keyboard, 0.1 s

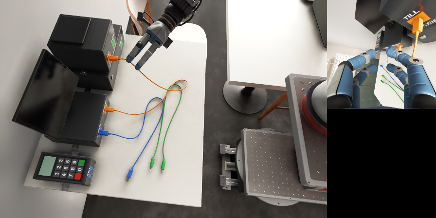R -72 572 426, -63 32 -71, -12 86 49, 21, tips 18 -19 147, 18 18 147, -18 19 147, -18 -18 146. Camera 759, 4 91 41, 100 -4 0

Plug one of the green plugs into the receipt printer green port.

> d2 f1 s11 i3 q3 j1 x1
